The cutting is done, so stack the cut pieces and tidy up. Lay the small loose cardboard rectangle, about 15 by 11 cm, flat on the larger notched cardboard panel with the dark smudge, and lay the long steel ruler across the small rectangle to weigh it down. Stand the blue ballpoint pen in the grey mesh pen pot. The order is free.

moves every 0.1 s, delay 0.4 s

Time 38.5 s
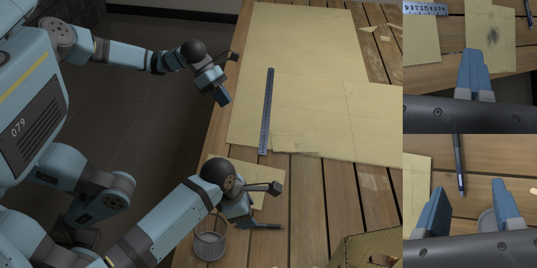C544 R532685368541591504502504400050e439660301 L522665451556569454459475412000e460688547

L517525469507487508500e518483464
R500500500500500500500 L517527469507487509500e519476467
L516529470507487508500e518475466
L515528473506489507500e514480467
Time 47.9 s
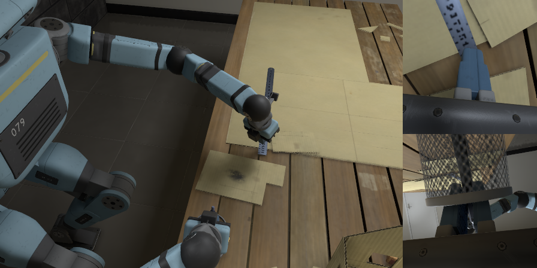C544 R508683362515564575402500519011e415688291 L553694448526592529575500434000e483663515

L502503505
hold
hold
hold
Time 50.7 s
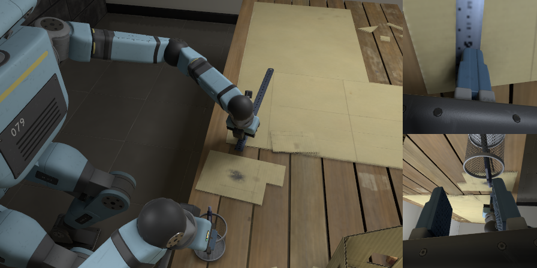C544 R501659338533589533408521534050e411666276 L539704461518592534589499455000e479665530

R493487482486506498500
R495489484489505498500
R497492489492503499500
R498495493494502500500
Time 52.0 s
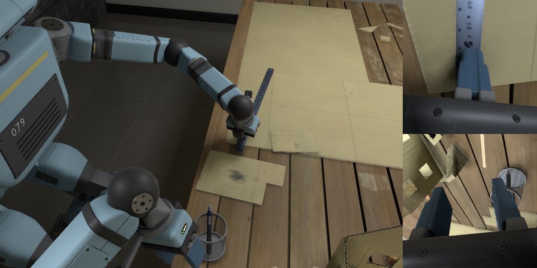C544 R495648322541591489417542536050e408653271 L539703461518592534589500455000e479665530

L532494497503516496540
L534495496502517495540
L535495496502518495540
L535496497502518495524
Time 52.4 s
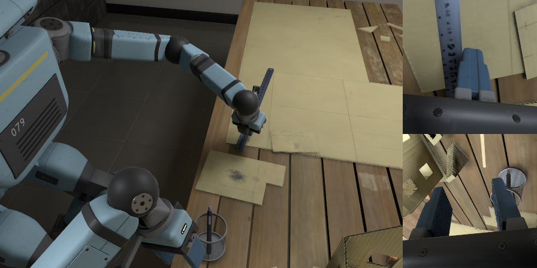C544 R495648322541591489417542536050e408653271 L546698460524591534583499445000e480661529

L535496496502518495500
L535495496502518496500
L535495496503518495500
L534495496502517495500
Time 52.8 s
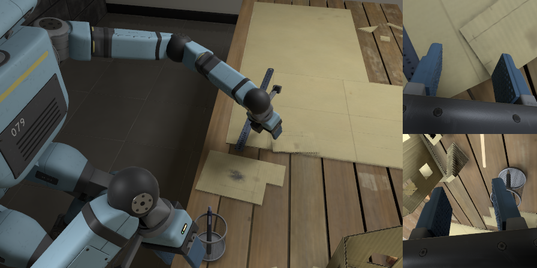C544 R495648322541591489417542536050e408653271 L563696459539588528564496423064e483656524

L534495495502518495500
L535495496502518495500
L534496495502518495500
L534497495502517495500
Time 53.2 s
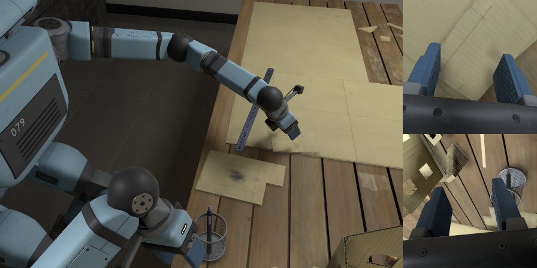C544 R495648322541591489417542536050e408653271 L576694457550584521544496410064e484654521

L534500495502517496500
L532504496502516496500
L525505497501512497500
L517505498501507498500
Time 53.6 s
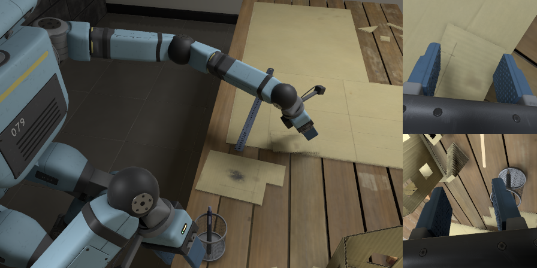C544 R495648322541591489417542536050e408653271 L594692455560580507515498401064e486652512

L508503498500504498500
hold
hold
hold
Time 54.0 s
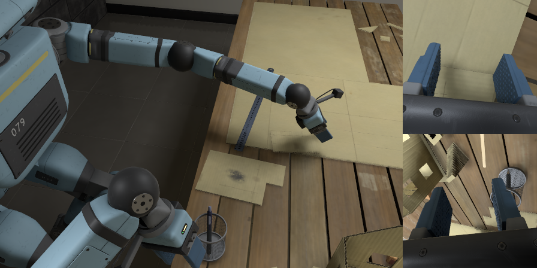C544 R495648322541591489417542536050e408653271 L605694454563577498497500400064e486652500

L500506499
L500513499
L500518499
L500518500
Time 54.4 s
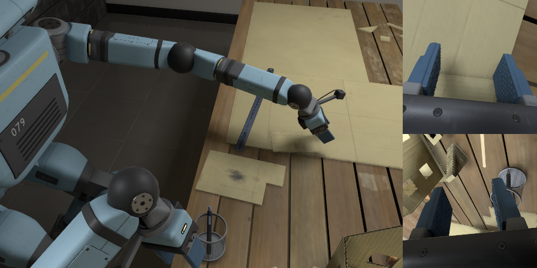C544 R495648322541591489417542536050e408653271 L605694454564577497495500400064e486653500

L500513500
L499507500
L496503500
L493501501500499500500
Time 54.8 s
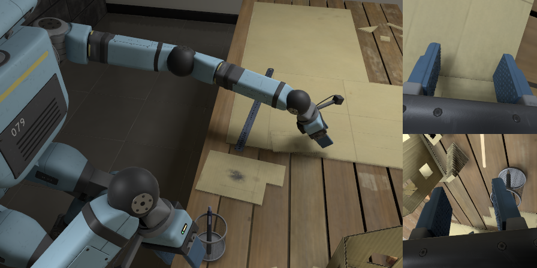C544 R495648322541591489417542536050e408653271 L605700453564577497495500400064e486655499

L487500504500495500500
L481500506500492500500
R500500500 L479501507500491500500
L480502507500490501500
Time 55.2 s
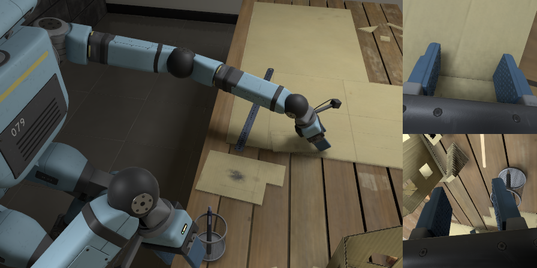C544 R495648322541591489417542536050e408653271 L604703453564576497495500400064e486657499

L484502506500491501500
L490501503500494501500
L496498502
L501495501500498501500
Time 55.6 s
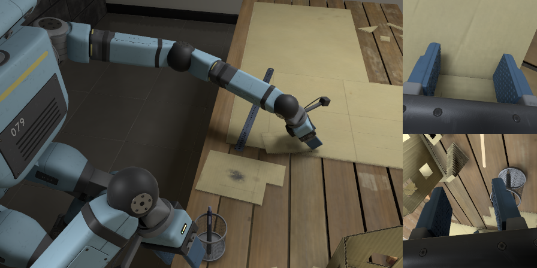C544 R495648322541591489417542536050e408653271 L595702456564576506509500400064e485657512

L502493502499497501500
L501492502499494501526
L499495505499490502500
L496497506499486503500
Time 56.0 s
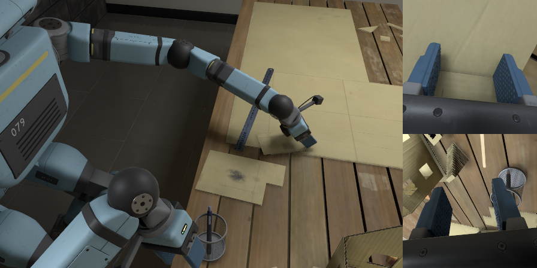C544 R495648322541591489417542536050e408653271 L592702457563577510515500401064e484657514

L495499507499484504500
L494499506499484504500
L493500506499483504500
L493500508498483504500
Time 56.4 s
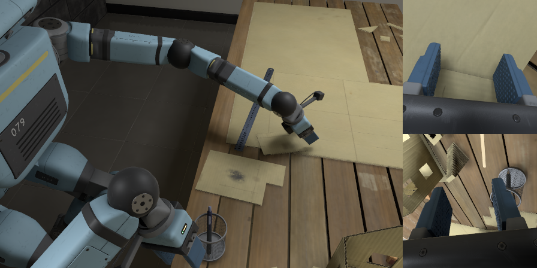C544 R495648322541591489417542536050e408653271 L592699459559579518529499404064e485655512

L493500507498483504500
L493501507498483503500
L493501506497483503500
L493501507497483503500
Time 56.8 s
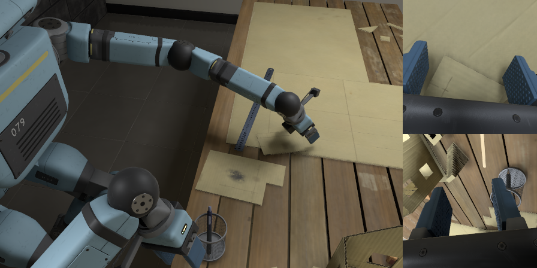C544 R495648322541591489417542536050e408653271 L589699462549582528550500413090e486655508

L493501507497483503500
L493502507497484503500
L493503506497484503500
L493503505497485502500
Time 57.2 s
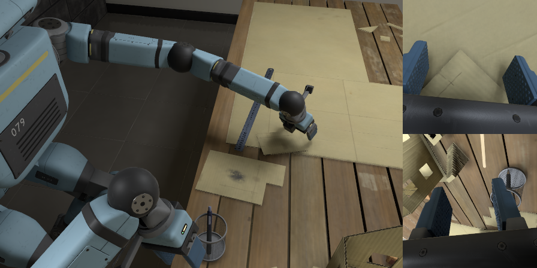C544 R495648322541591489417542536050e408653271 L586699466535586537573499432090e486654503

L494502504498489501500
L496501503499493501500
hold
L500500500
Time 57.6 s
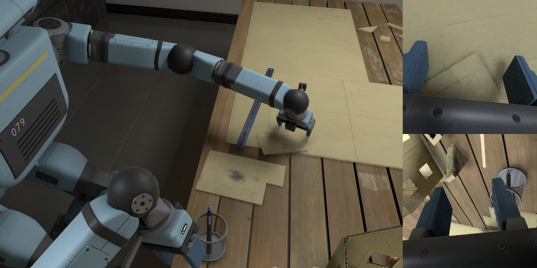C544 R495648322541591489417542536050e408653271 L583700468523589539586500449090e486654501

hold
hold
L500502500
L500503500
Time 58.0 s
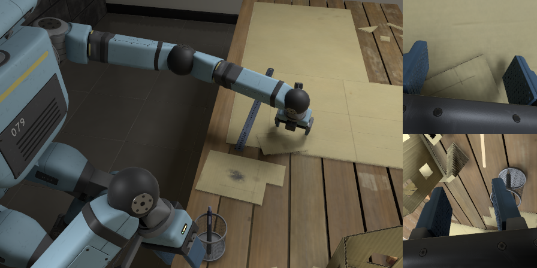C544 R495648322541591489417542536050e408653271 L582701469519590540590500457090e486654500

L500505499
L500506499
L500505499
L500503499
L499502497499500500500
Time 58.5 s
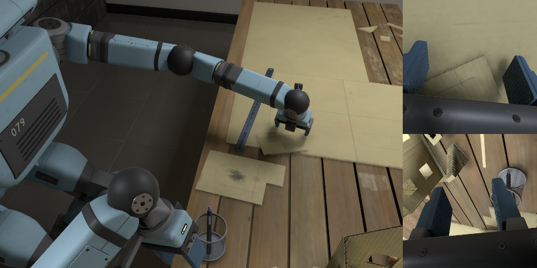C544 R495648322541591489417542536050e408653271 L582702469519590540590500457090e486654500

L497501494498500501500
L495501491495500503500
L495501490492499504500
L496502492488499505500
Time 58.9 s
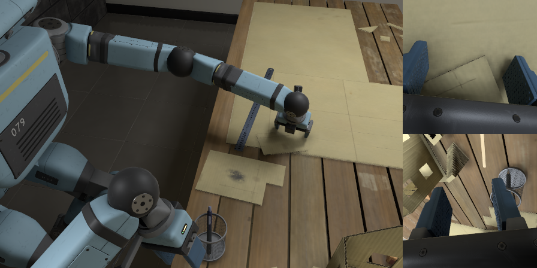C544 R495648322541591489417542536050e408653271 L582704468519590539590500457090e486655499

L497503493485499507500
L497503494484499507500
L497502494485499507500
L498501496489499505500
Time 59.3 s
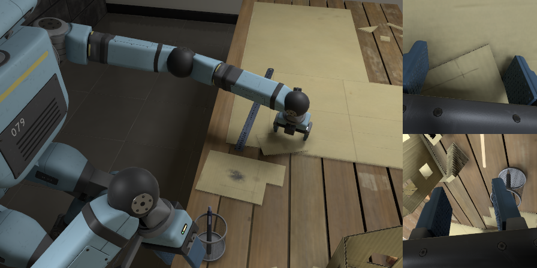C544 R495648322541591489417542536050e408653271 L580704465514594531591500458090e486656499

L499501497493499503500
L499501499
hold
hold
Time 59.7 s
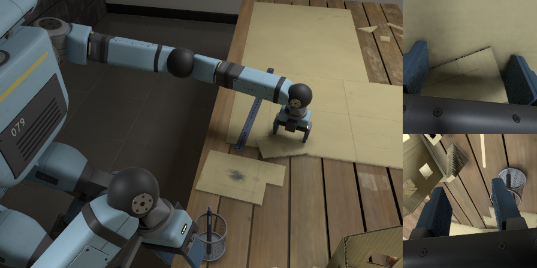C544 R495648322541591489417542536050e408653271 L579705462504600508591500459090e486656499

L500499500502501499500
L501499500505501498500
L501498499510500496500
L500498499514500494500
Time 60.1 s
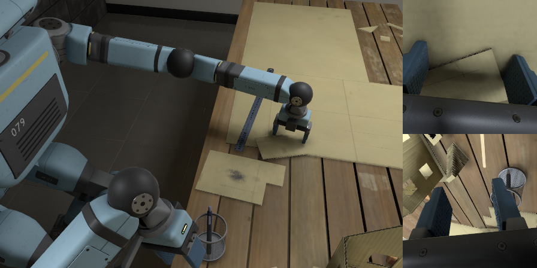C544 R495648322541591489417542536050e408653271 L578705462502600505592500460090e485657499

L500498498515500493500
L501498498515500493500
L500499497510500495500
L499500496
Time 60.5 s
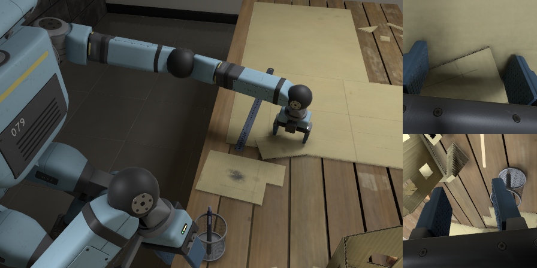C544 R495648322541591489417542536050e408653271 L578705461507598516591500459090e486656499

L498501496495500502500
L497502494488499505500
L496503494485498507500
L496503493485498507500
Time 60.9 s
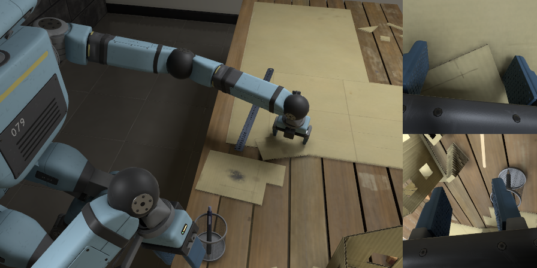C544 R495648322541591489417542536050e408653271 L578704460515593533591500459090e486656496

L494502490487498506500
L491501486491498504500
L488501482495497502500
L486500480498497501500
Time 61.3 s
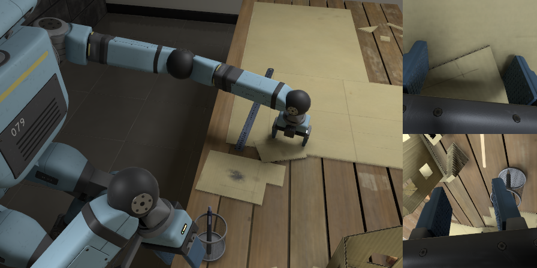C544 R495648322541591489417542536050e408653271 L577705457506599514592500461090e485657497

L485500480500497500500
L484500480500497500500
L482500481500497500500
L481500483
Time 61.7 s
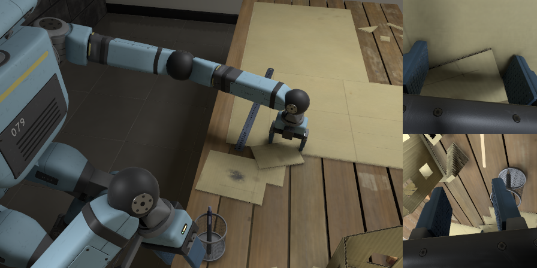C544 R495648322541591489417542536050e408653271 L572705450502600505594500465090e485659499

L479500485
L478501487
L478500488500499500500
L477500487500498500500
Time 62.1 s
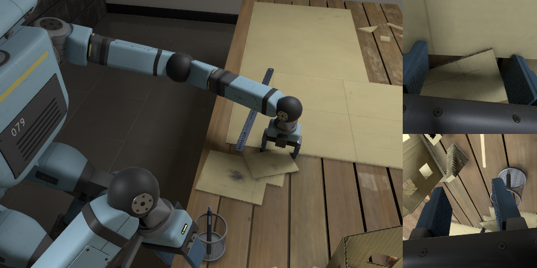C544 R495648322541591489417542536050e408653271 L565705442502600505595500468090e484661500

L477500488500497501500
L477501489499497501500
L478500489499497500500
L479500489500497500500
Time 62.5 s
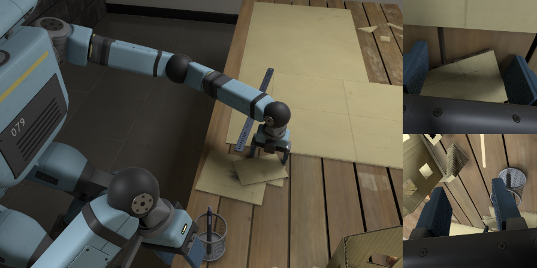C544 R495648322541591489417542536050e408653271 L555705436502600505595499470090e483665504

L484500492500497501500
L490500495
L496500498
L499500499500500500500
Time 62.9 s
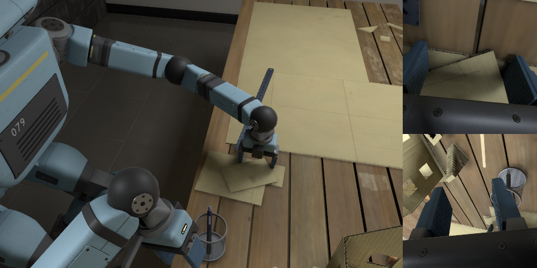C544 R495648322541591489417542536050e408653271 L544705431502600505597499475090e482669507

hold
hold
L500497501
L500493502
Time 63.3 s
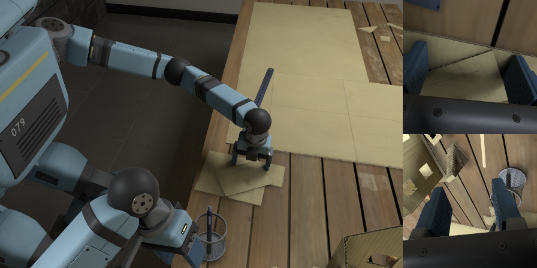C544 R495648322541591489417542536050e408653271 L541705429501600505597500476090e482670507

L500489505501500500500
L499487509502501500500
L494486515503503499500
L489486521505505498460
L486490525508506498500e501482528
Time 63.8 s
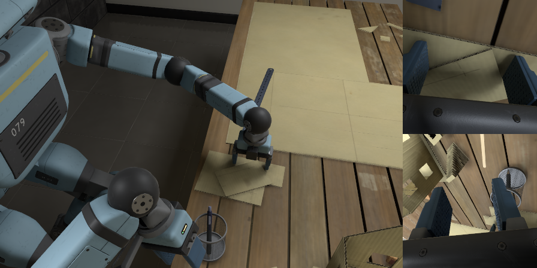C544 R495648322541591489417542536050e408653271 L541703430501600505597500476090e482669508

L485495525508506498500e502474530
L489499520506504498500e501480522
L493503512504502499500e500489512
L497504505502501500500e500495505
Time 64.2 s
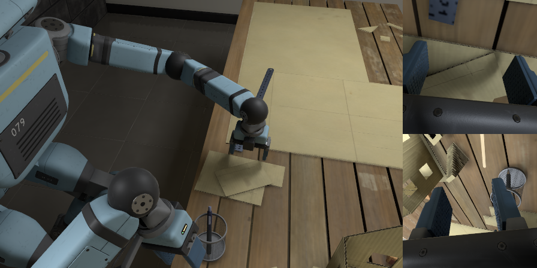C544 R495648322541591489417542536050e408653271 L538697438504599511596499471090e482664517

L499501502
hold
hold
L500504499497500502492
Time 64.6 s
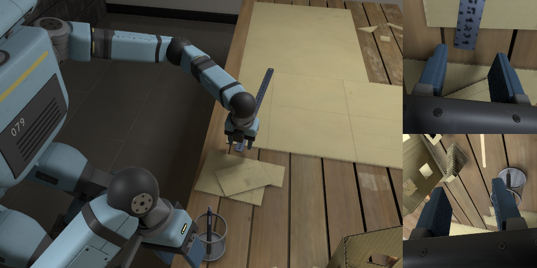C544 R495648322541591489417542536050e408653271 L534697445507598519594499466050e482659523

L500509498493500503500
L499513498489500504500
L499515497487500504500
L500516499490500503500
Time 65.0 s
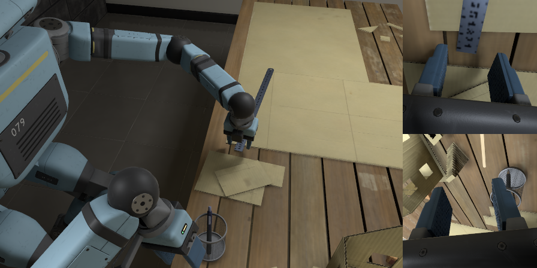C544 R495648322541591489417542536050e408653271 L534697445507598519594500466050e482658524

L500514501495500502500
L500509502
L501505502
hold
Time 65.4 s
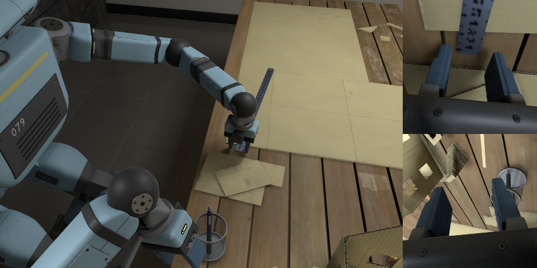C544 R495648322541591489417542536050e408653271 L533702444502600504594500466042e480663527

hold
L500500500500500500460
L500500500500500500460
L500500500500500500460
